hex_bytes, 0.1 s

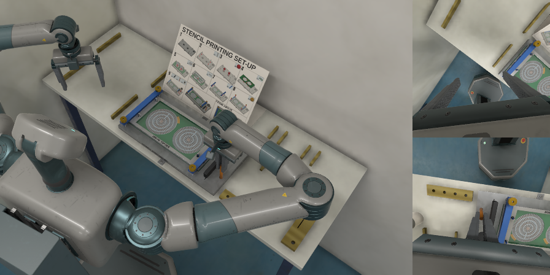R 58 1244 722, 0 100 0, -78 0 63, 11. L -453 1130 1010, 0 100 0, 99 0 13, 128. Base. Camera 1339, 0 83 56, 100 0 0

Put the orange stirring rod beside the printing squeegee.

807806800800800800CA9800800800800800800003800800800
